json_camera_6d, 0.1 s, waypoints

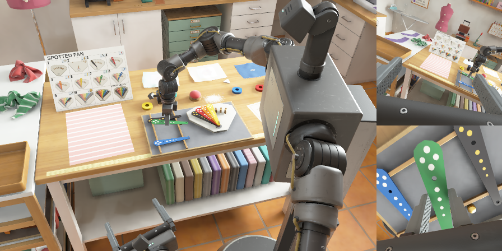R -104 -24 1676, -6 75 65, 3 -65 76, 28. L -129 213 789, -49 -50 71, 87 -39 32, 110. Camera 1152, 1 -76 -65
{"right": {"position": [-0.104, -0.024, 1.676], "rotation": [-0.998, -0.064, -0.017, 0.029, -0.653, 0.757], "gripper": 0.028}, "left": {"position": [-0.129, 0.213, 0.789], "rotation": [-0.116, -0.772, -0.625, 0.865, -0.388, 0.318], "gripper": 0.110}}

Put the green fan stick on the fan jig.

{"right": {"position": [0.008, -0.064, 1.707], "rotation": [-0.756, -0.465, 0.461, 0.653, -0.485, 0.581], "gripper": 0.000}, "left": {"position": [-0.128, 0.212, 0.789], "rotation": [-0.116, -0.772, -0.625, 0.865, -0.388, 0.319], "gripper": 0.110}}
